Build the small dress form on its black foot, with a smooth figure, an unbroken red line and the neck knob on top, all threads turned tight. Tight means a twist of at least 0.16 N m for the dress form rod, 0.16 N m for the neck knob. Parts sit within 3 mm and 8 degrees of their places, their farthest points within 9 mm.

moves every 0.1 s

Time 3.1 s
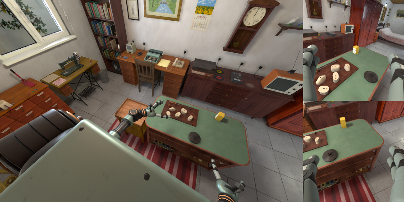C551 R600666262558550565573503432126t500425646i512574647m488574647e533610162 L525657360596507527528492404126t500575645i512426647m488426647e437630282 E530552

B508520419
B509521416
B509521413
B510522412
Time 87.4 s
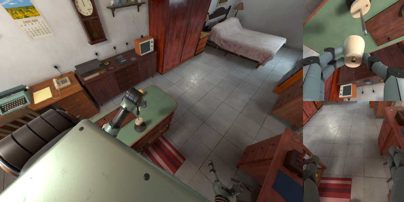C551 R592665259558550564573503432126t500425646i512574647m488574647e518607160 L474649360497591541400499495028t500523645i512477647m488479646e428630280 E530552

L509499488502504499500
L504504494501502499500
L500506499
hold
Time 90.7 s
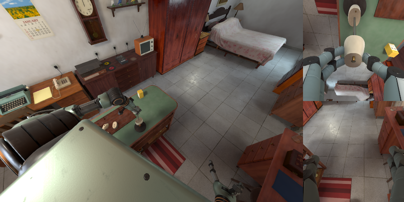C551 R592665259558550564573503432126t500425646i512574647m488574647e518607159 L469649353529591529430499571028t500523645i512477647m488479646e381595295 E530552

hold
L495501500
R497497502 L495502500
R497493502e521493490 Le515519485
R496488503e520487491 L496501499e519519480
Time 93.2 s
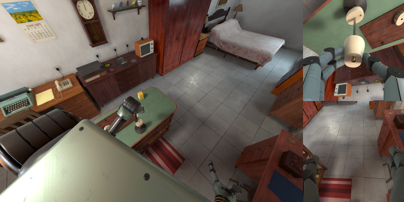C551 R592665259558550564573503432126t500425646i512574647m488574647e517606160 L468657353495591542401500488028t500523645i512477647m488479646e424630270 E530552

L499501502500465500500
L499502502500471500500
L498502502501477500500
L497502502501486500500
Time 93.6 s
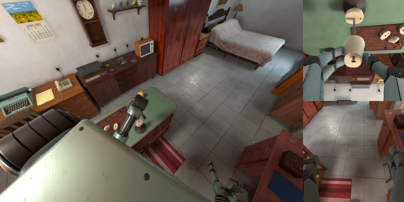C551 R592665259558550564573503432126t500425646i512574647m488574647e517606160 L468657353476591534418500443028t500523645i512477647m488479646e440632271 E530552

L497502502500493500500
hold
hold
hold
hold
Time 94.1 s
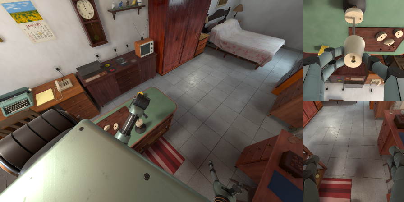C551 R592665259558550564573503432126t500425646i512574647m488574647e517606160 L468657353474591533422500438028t500523645i512477647m488479646e442632272 E530552

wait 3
L497503502
L497504502
L497505502
L498507502500499499500
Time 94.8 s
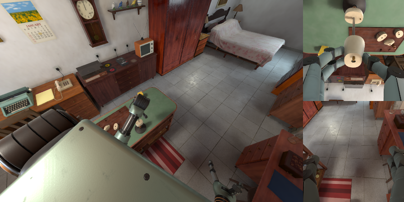C551 R592665259558550564573503432126t500425646i512574647m488574647e517606160 L468658353474591533422500438028t500523645i512477647m488479646e441632272 E530552

L498508502
L498509502
L497508502
L498507501
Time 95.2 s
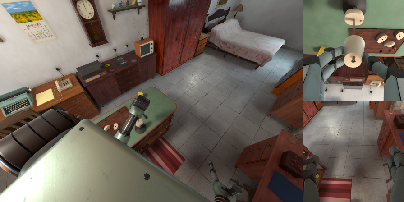C551 R592665259558550564573503432126t500425646i512574647m488574647e517606160 L468661353474591532422500437028t500523645i512477647m488479646e441632271 E530552

hold
L498503501
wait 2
L498503502t500470486i500526489m500523490
L498505502t500468484i500528488m500525489
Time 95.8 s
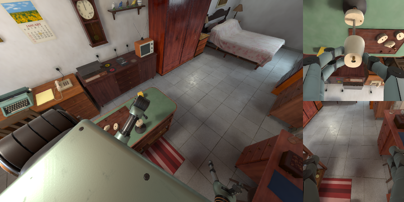C551 R592665259558550564573503432126t500425646i512574647m488574647e517606160 L468662353474591532422500437028t500523645i512477647m488479646e441632271 E530552

L498509501500496500500
L498513501500491500500t500467484m500525490
L499517502500483499500t500468484
L500519502500476499500
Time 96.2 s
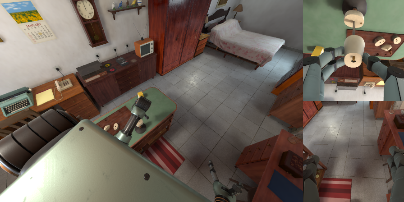C551 R592665260558550564573503432126t500425646i512574647m488574647e517606160 L468665353471591530428500431027t500523645i512477647m488479646e443632272 E530552

L500520502500470500500
L500520502500467500500
L499521502500466500500
L499520502501466500500
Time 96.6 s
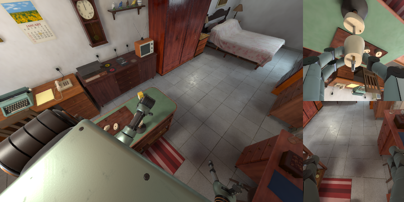C551 R592665259558550564573503432126t500425646i512574647m488574647e517606160 L468674353460591512470500405027t500523645i512477647m488479646e448631280 E530552

L499520503501466500500
L498520503500466499500
L498520502500466499500
L498520502500466500500
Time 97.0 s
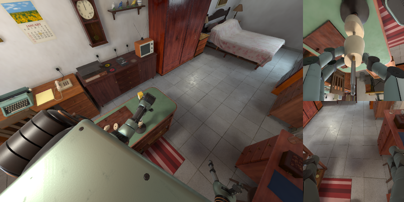C551 R592665259558550564573503432126t500425646i512574647m488574647e517606160 L468681354459591492519500402027t500523645i512477647m488479646e449629291 E530552

L499519502500469500500
L498517502501472500500
L498515501501478499500
L498514501501484499500
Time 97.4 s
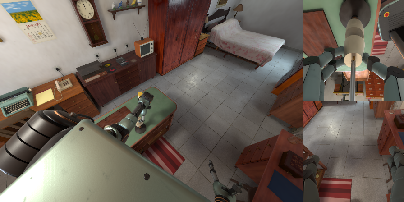C551 R592665259558550564573503432126t500425646i512574647m488574647e517606160 L468688354464591478553501415027t500523645i512477647m488479646e449626299 E530552

L498512501500492499500
L499510501500497500500
L499509501
L499509500501500499500
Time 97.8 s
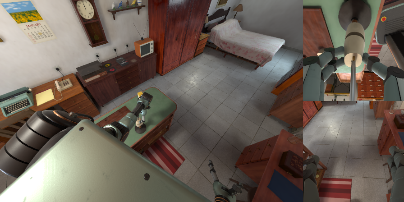C551 R592665259558550564573503432126t500425646i512574647m488574647e517606160 L468692354467591475562500421027t500523645i512477647m488479646e449626301 E530552

L498508499
L497508499502500498500
L497508499502500497500
L497507499502501497500
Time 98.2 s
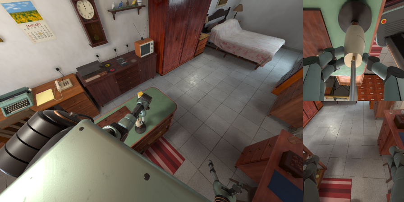C551 R592665259558550564573503432126t500425646i512574647m488574647e517606160 L468694354470592477562500421027t500523645i512477647m488479646e448626300 E530552

L497507499
L497508499501500499500
L497508499
L497508499500500499500
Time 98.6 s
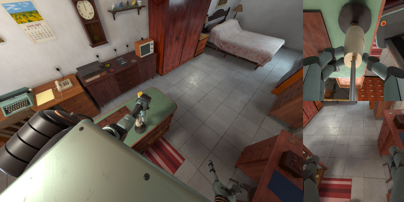C551 R592665260558550564573503432126t500425646i512574647m488574647e517607160 L468695354471593478562501421027t500523645i512477647m488479646e446627299 E530552

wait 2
L497507499t500475490i500522492m500519493
L497506500500500500500t500491497i500508498m500507498
L498505500t500501500i500499500m500499500
L498503500t500502500i500498500m500498500
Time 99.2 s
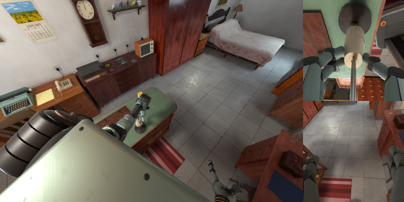C551 R592665260558550564573503432126t500425646i512574647m488574647e517607160 L468694354472593478562501421030t500524645i512476647m488478646e446627299 E530552

L498502500t500502500i500497500m500497500
L499500501t500503500i500496500m500496500
L500495502t500512500i500489500m500487500
L502489502500501499500t500516500i500489500m500487501
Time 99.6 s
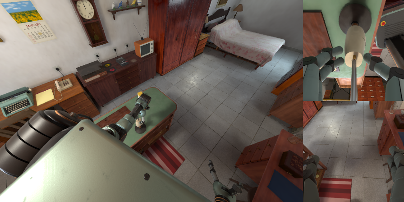C551 R592665259558550564573503432126t500425646i512574647m488574647e517606160 L468693354472593478562500421040t500529645i512471647m488473646e446627298 E530552

L503483502500502496500t500510500
L501480500499504493500m500495500
L493479498498506489500t500499500
L483480495497508486500i500499500
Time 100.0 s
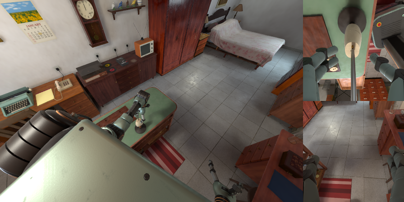C551 R592665259558550564573503432126t500425646i512574647m488574647e517606160 L468685354479596479557494418059t500539645i512463647m488463647e441627298 E530552

L470482492497511485500
L459485489497513486500
L452492486498514489500
L447499486499514492500
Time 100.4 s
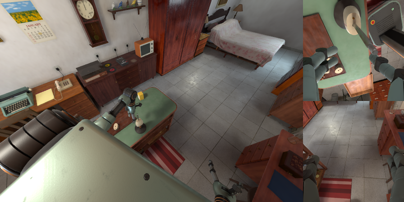C551 R592665259558550564573503432126t500425646i512574647m488574647e517606160 L454678350494597478540482410059t500539645i512463647m488463646e415623295 E530552

L448509486501515495500
L451517488503516499500
L455524488504517502500
L457528489505518505500
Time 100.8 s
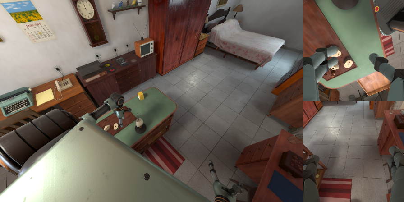C551 R592665259558550564573503432126t500425646i512574647m488574647e518607160 L434684345491598483518485403059t500539645i512463647m488463646e395612290 E530552

L462530489506518507500
L464531489507518508500
L464532489507518508500
L464531490507517508500
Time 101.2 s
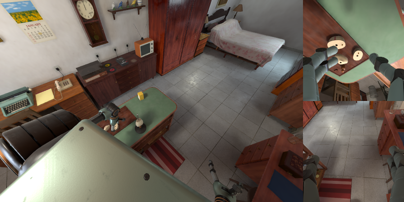C551 R592665259558550564573503432126t500425646i512574647m488574647e518606160 L418696340478598496494495400059t500539645i512463647m488463646e390611281 E530552

L464531489508516508500
L464531488508516508500
L465530488507516509500
L470527489507515508500
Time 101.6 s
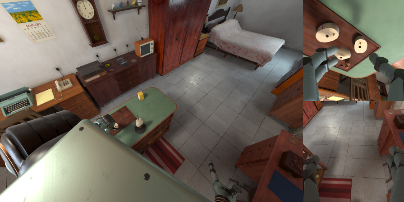C551 R592665259558550564573503432126t500425646i512574647m488574647e518607160 L404707336468594513471503404059t500539645i512463647m488463646e389611271 E530552

L476522491505512506500
L483517493504509504500
L491510498
hold
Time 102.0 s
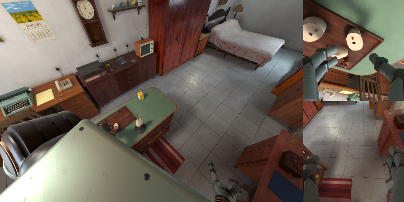C551 R592665260558550564573503432126t500425646i512574647m488574647e518607160 L397713333464591522459506409059t500539645i512463647m488463646e390611266 E530552

L499502502500500501500
hold
hold
hold
hold
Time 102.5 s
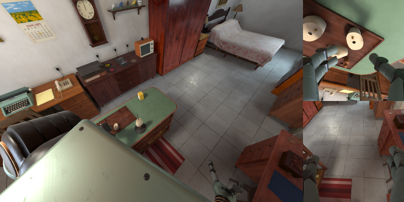C551 R592665259558550564573503432126t500425646i512574647m488574647e518607160 L396713333463590523458506409059t500539645i512463647m488463646e390612266 E530552

L500504501
hold
hold
hold
L499505501
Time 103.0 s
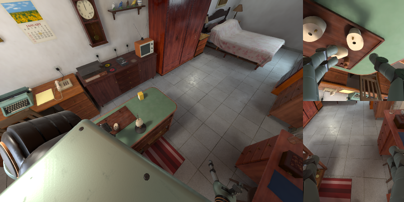C551 R592665259558550564573503432126t500425646i512574647m488574647e518607160 L397714333463590523458506409059t500539645i512463647m488463646e391612266 E530552

L499508501
L499515501499501499500
L498520501
L497524501
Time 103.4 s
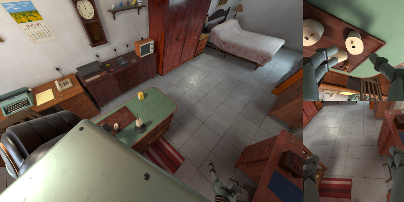C551 R592665259558550564573503432126t500425646i512574647m488574647e518607160 L396718333464591522458506410059t500539645i512463647m488463646e394615267 E530552

L497524502500501500500
L498522502
L498517502t500496500i500504500m500504500
L498512501t500495500i500505500m500505500
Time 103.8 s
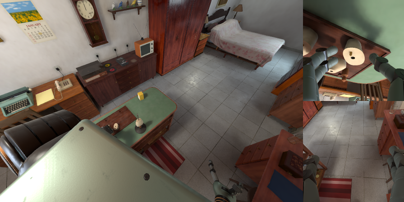C551 R592665259558550564573503432126t500425646i512574647m488574647e518607160 L396725334464591523457506410059t500538645i512463647m488463646e399619268 E530552

L498508501t500495500i500505500m500505500
Lt500495500i500505500m500505500
Lt500495500i500505500m500505500
Lt500495500i500505500m500505500
